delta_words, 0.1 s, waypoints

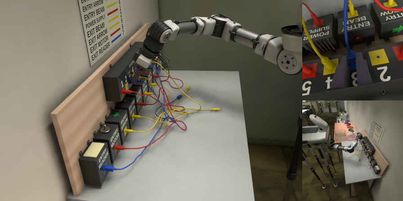R -99 433 1012, -51 85 12, -23 0 -97, 13. Base. Camera 643, -4 47 88, 100 8 0

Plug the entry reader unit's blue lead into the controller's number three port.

R right 1 near 1 tipaway 0 open 14 B499500500
